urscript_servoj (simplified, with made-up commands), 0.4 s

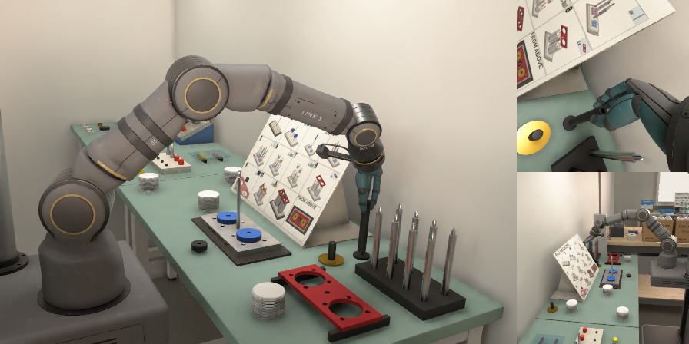R joints 18 39 12 72 23 43 -53, 629 -22 968, 0 -1 -100, 87 50 -1, 10, tips 13 25 104, 21 47 105, 5 49 105. Torso joints 525. Base. Camera -48 -817 1340, 45 85 -29, 89 -46 3
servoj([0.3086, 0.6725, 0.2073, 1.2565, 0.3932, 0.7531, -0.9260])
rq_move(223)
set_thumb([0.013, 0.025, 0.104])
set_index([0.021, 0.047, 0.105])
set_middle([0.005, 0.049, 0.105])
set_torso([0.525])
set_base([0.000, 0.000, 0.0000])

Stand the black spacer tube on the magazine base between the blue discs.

servoj([0.2926, 0.5277, 0.2188, 1.2895, 0.3805, 0.8640, -0.8877])
rq_move(255)
set_thumb([0.014, 0.034, 0.102])
set_index([0.019, 0.043, 0.104])
set_middle([0.005, 0.045, 0.104])
set_base([0.000, 0.000, 0.0001])
